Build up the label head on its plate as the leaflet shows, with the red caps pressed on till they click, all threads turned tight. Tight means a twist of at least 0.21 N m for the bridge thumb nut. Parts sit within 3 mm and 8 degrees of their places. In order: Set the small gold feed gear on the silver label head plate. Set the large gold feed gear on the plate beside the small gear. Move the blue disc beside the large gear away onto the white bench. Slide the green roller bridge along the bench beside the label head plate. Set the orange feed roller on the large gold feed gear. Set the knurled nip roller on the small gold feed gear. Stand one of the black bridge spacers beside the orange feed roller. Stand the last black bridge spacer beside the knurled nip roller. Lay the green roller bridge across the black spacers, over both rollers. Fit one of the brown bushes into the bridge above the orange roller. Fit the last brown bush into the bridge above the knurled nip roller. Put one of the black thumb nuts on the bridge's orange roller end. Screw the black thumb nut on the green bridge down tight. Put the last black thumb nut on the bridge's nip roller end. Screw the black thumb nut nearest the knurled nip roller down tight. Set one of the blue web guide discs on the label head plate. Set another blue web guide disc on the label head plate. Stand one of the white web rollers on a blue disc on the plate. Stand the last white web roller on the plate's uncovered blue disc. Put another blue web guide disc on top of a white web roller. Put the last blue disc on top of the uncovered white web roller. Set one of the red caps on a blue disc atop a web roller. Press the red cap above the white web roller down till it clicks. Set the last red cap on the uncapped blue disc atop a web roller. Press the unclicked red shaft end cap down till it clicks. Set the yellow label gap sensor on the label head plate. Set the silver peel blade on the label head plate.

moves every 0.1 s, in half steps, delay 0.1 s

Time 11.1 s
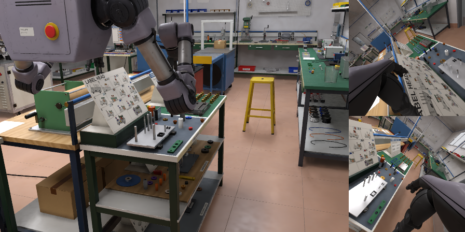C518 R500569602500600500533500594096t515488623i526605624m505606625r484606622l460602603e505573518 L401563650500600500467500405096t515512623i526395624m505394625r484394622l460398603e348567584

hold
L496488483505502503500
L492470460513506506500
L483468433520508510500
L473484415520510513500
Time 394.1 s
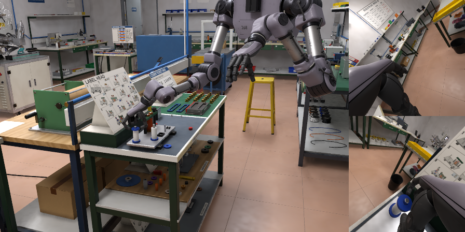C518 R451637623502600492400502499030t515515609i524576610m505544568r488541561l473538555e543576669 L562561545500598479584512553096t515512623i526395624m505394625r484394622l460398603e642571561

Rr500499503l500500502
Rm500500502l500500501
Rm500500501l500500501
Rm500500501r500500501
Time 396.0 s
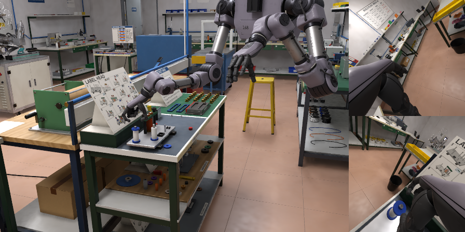C518 R452627621502600492400502500031t515515609i524577610m505544574r489540566l473538559e546576667 L562561541499598479585512552096t515512623i526395624m505394625r484394622l460398603e643571559

B517552484
B519558482
B520562481
B520562481
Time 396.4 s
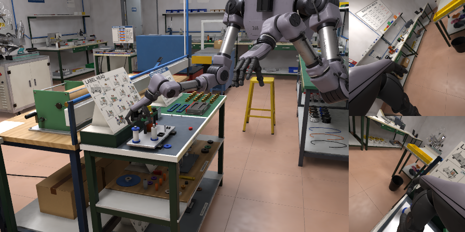C518 R457627609502600492400502504031t516515609i524577610m505544574r489540566l473538559e553576650 L564561525498598479587512548096t515512623i526395624m505394625r484394622l460398603e646571537

B519560481
B518556482
B515547485
B512538488
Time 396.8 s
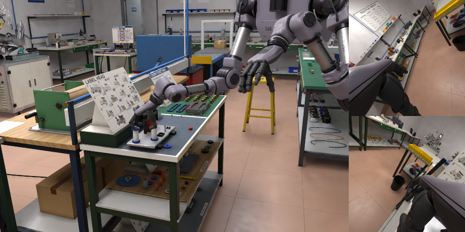C518 R465627590501600492401502510031t516515609i524577610m505544574r489540566l473538559e562576628 L566561499497598479590512543096t515512623i526395624m505394625r484394622l460398603e648571510

B508526492
B504513496
hold
hold
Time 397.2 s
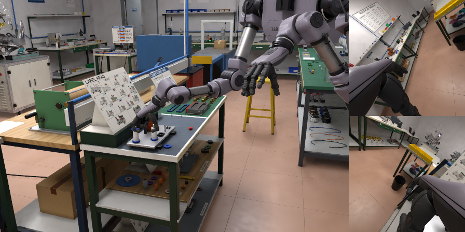C518 R467627584501600492401502512031t516515609i524577610m505544574r489540566l473538559e566576617 L567561491497598479590512541096t515512623i526395624m505394625r484394622l460398603e649571497

hold
hold
hold
hold
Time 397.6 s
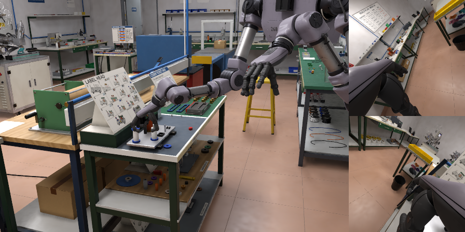C518 R467627585501600492401502512031t516515609i524577610m505544574r489540566l473538559e566576618 L566561492497598479590512541096t515512623i526395624m505394625r484394622l460398603e649571498

R510502504500508500500t500499501i500501502
R519506507500516500500
R531512515500526500500i500501501
R536514518500532500500
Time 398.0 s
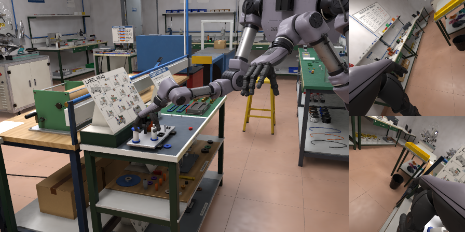C518 R469628586500600492402502520032t515514610i524578611m505544574r489540566l473538559e568577617 L566561492497598479590512541096t515512623i526395624m505394625r484394622l460398603e649571498

R538516522502536501500
R537516523502538501500
R535516524500538500500
R532516525500538500500
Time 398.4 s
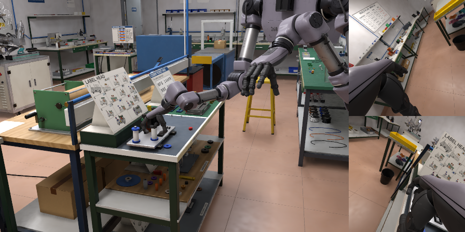C518 R477631590497600492411501545032t515514610i524578611m505544574r489540566l473538559e574579617 L566561492497598479590512541096t515512623i526395624m505394625r484394622l460398603e649571498

R531518526500538500500
R530518528501538498500
R526518530503536499500
R520518532503536499500
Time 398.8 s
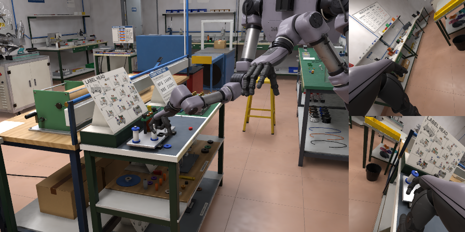C518 R483634596496600493427501568032t515514610i524578611m505544574r489540566l473538559e578579617 L566561492497598479590512541096t515512623i526395624m505394625r484394622l460398603e649571498

R521520534500538500500
R520520536500538500500
R517522537501538498500
R514522537503538499500
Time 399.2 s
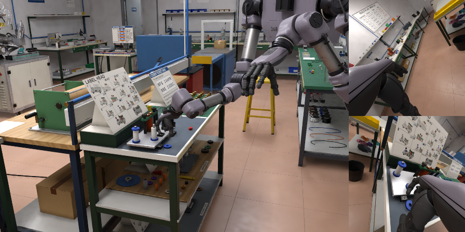C518 R488639603494600495447501585032t515514610i524578611m505544574r489540566l473538559e578580618 L566561492497598479590512541096t515512623i526395624m505394625r484394622l460398603e649571498

R512520538503538499500
R511522540501536498500
R507526542500536500500
R504530543500536500500
